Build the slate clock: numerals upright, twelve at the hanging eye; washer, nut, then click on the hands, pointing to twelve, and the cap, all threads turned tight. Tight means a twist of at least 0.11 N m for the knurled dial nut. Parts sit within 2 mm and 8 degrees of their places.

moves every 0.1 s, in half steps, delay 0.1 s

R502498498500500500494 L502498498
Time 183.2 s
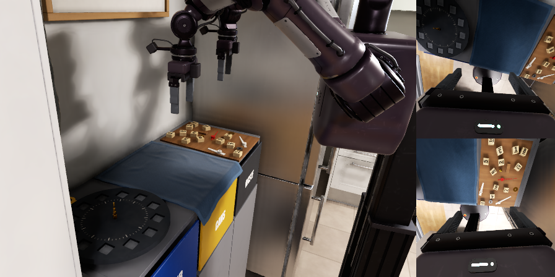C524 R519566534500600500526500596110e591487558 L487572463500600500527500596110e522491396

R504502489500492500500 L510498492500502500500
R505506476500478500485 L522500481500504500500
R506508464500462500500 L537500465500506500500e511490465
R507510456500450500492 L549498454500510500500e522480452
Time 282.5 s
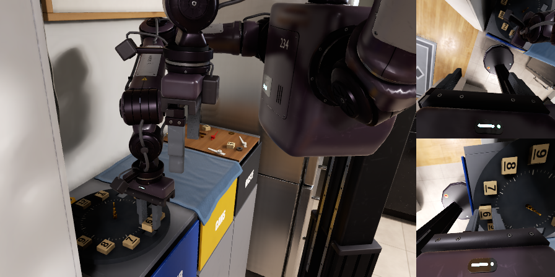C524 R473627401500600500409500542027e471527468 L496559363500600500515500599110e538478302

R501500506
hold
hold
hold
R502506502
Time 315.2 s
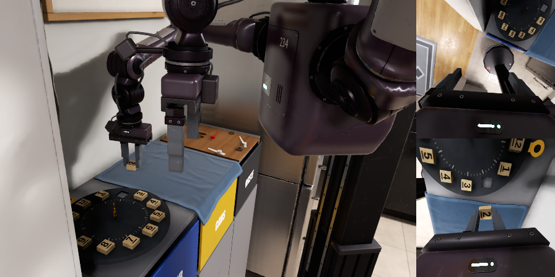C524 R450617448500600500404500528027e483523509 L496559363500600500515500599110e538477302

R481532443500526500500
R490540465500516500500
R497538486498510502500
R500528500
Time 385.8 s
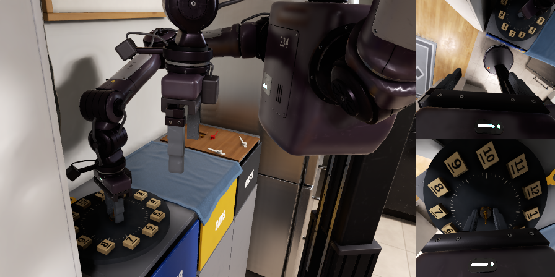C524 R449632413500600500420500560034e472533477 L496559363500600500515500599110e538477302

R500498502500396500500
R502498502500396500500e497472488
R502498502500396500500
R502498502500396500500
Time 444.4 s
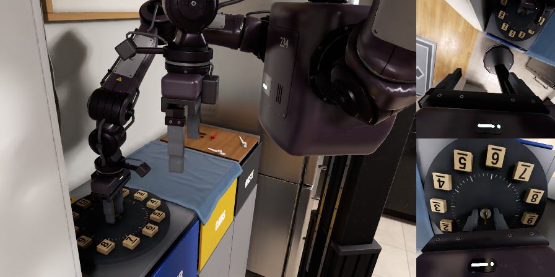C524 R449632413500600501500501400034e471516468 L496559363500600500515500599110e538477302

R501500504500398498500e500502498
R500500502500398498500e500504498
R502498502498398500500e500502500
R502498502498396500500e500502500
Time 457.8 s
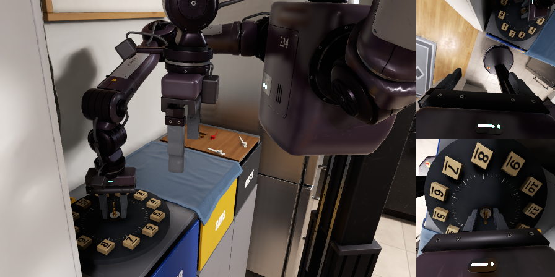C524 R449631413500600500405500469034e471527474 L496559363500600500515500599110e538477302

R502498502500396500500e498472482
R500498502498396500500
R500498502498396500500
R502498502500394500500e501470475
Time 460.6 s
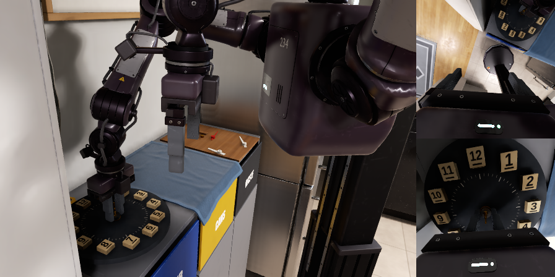C524 R449631413500600500548500588024e472511465 L496559363500600500515500599110e538477302

R502498502500564500500
R500498502500592500500
R502498502498602500500
R502498502498604500500
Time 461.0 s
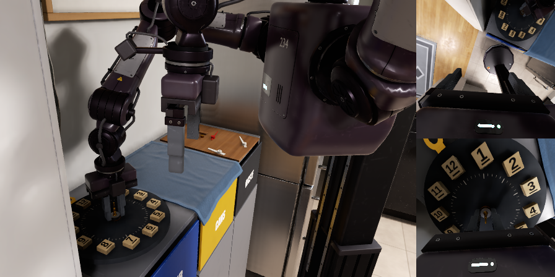C524 R449631413500600500590500543024e471517469 L496559363500600500515500599110e538478302

R502498502500602500500
R502498502500602500500
R502498502500602502500
R502498502500602502500
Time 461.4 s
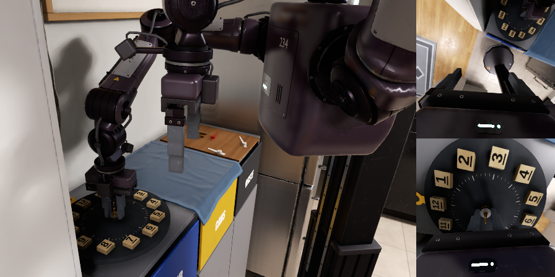C524 R449631413500600500594500466023e471524473 L496559363500600500515500599110e538478302

R502498502500602500500
R502498502500602500500
R502498502500602500500
R502498502500602500500
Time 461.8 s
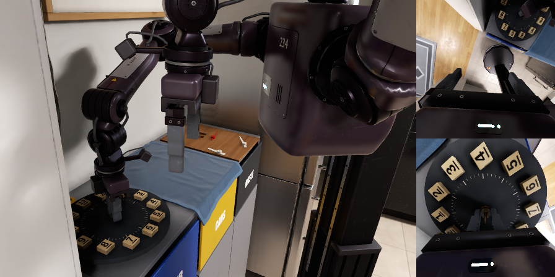C524 R449631413500600500542500409023e472531476 L496559363500600500515500599110e538478302

R502498502500602502500e502518502
R502498502500602502500
R502498502500602500500
R502498502500602500500
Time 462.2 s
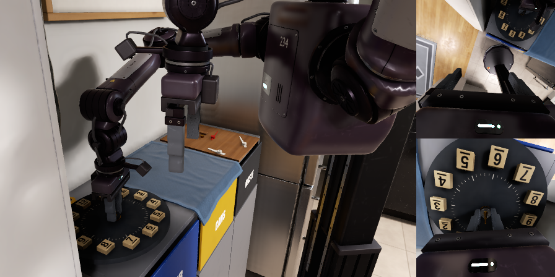C524 R449631413500600500465500406023e473536477 L496559363500600500515500599110e538477302

R502498502500602500500e502508500
R502498502500602500500e499498494
R502498502500604500500e500498498
R502498502500604502500e499500496
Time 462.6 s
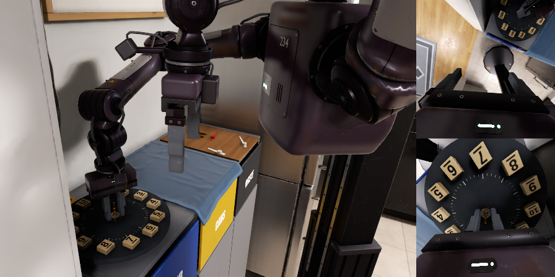C524 R449631413500600500409500459023e473537478 L496559363500600500515500599110e538477302

R502498502500602502500e499496496
R502498502500602500500
R502498502500602500500e499498494
R502498502500580500500
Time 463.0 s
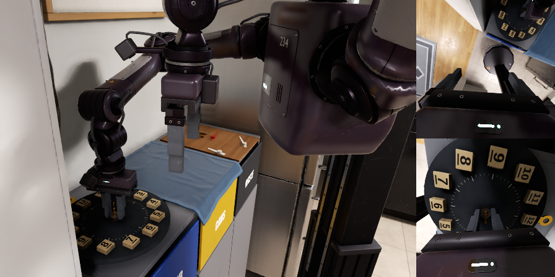C524 R449631413500600500404500527023e473537478 L496559363500600500515500599110e538477302

R502498502500538500500
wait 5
R502500502
hold
hold
R502500502498524500500
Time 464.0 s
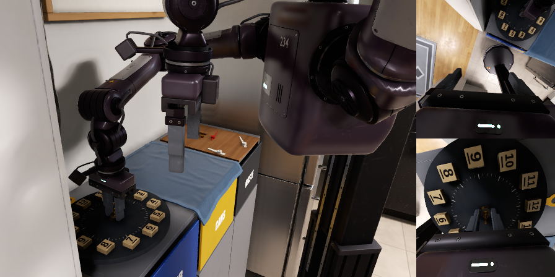C524 R449631413500600501413500550025e473537478 L496559363500600500515500599110e538477302

R502500502500546500500e502506500
R503500503500554500500e499496496
R502500502500550500500
R502500502500530500500e499498496
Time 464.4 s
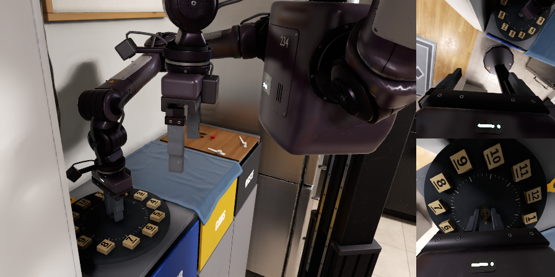C524 R449631413500600500430500572026e473537478 L496559363500600500515500599110e538477302

hold
hold
R500500502500500500511
hold
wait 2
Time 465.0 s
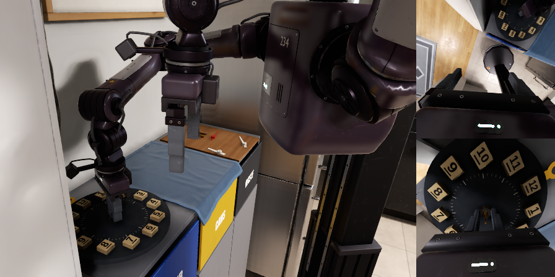C524 R449631413501600500441500581024e473537478 L496559363500600500515500599110e538477302

hold
hold
hold
R502498502
R504494501
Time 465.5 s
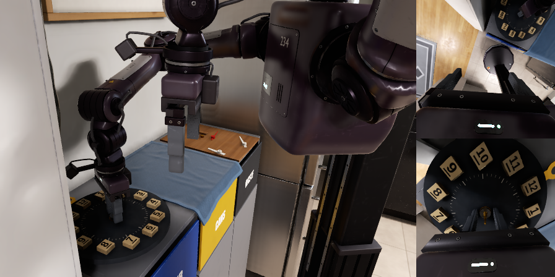C524 R449632413501600500441500580036e473537478 L496559363500600500515500599110e538477302

R502480502
R502464502e496474501
R502446502e494448501
R504436507e495434503
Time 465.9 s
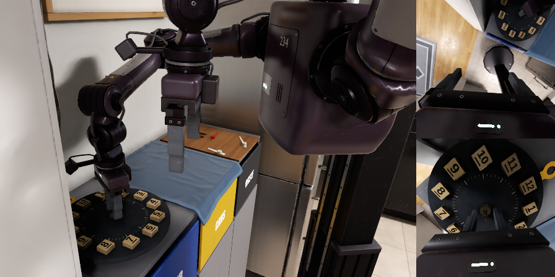C524 R449626413500600500441500580036e472530479 L496559363500600500515500599110e538477302

R510440537500498500500e502424526 Le497500503
R518452570500496500500e513426557
R524474599500494500500e524452581
R528496615500494500497e533482595
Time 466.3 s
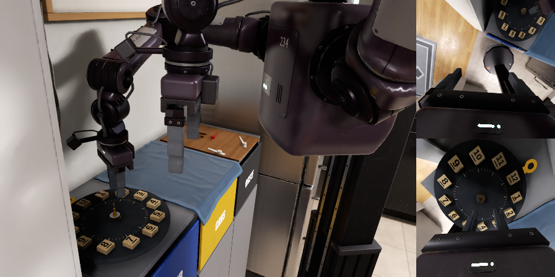C524 R450615421500600500439500579036e473518486 L496559363500600500515500599110e538477302

R528506619500494498500e542496599
R526506619500494500500e552498597
R530508616502494500500e560502593
R529506614502494500500e566504586
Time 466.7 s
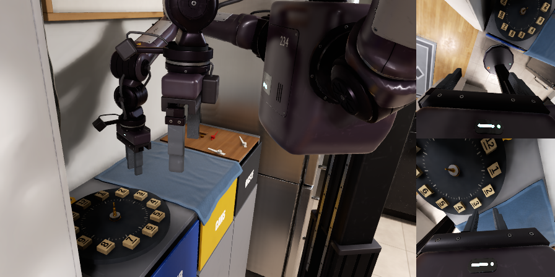C524 R457616450500600500435500576033e487515514 L496559364500600500515500599110e538477302

R528506615502492500500e573506580
R528506617500492500500e582510574
R528506617500494500500
R528506617502494500497
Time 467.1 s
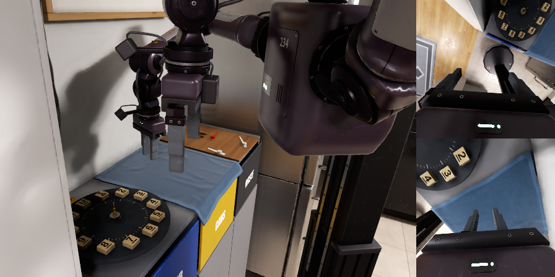C524 R462617473500600500431500573033e501517528 L496559364500600500515500599110e538477302

R531506614502494500500
R537506611500494500500
R550506606500494500500
R566506596502492500500e610530525
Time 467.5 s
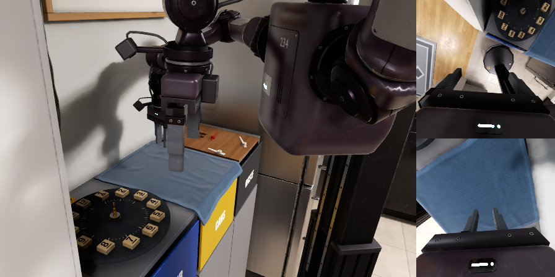C524 R470619502500600499428501569030e531525541 L496559364500600500515500599110e538477302

R583506580502492500500e612514514
R599506566502494500500e615498503
R607504550502494500500e617482492 Le496500501
R611504537500494502500e613470483
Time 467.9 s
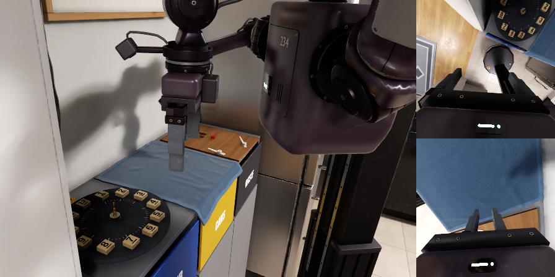C524 R490621519500600500424500565030e558526542 L496559364500600500515500599110e538477302

R609508531500494500500e605470475
R602512527502494500500e597478466
R582520521
R563530517500496500500
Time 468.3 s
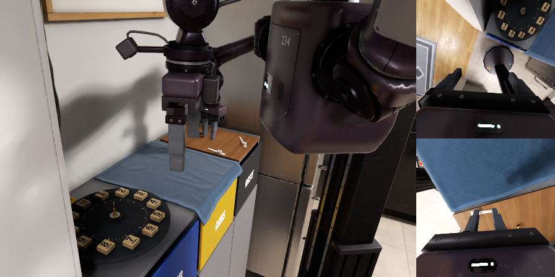C524 R513623526500600500421500562030e579520535 L496559364500600500515500599110e538477302

R535534509
R513534501
R502520500
hold
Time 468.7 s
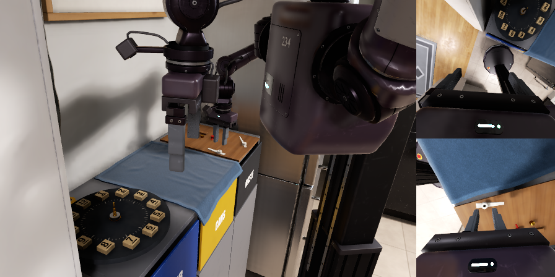C524 R519630528500600500420500560030e580520535 L496559364500600500515500599110e538477302

hold
hold
hold
hold
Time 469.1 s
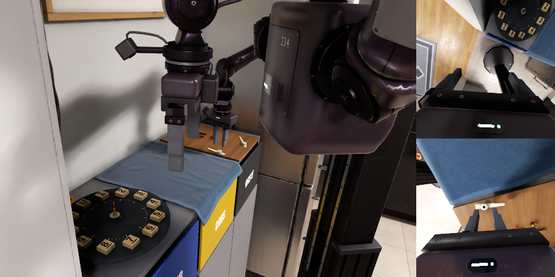C524 R519631528500600500420500560030e580520535 L496559364500600500515500599110e538477302

R501500496
hold
R501498496
hold
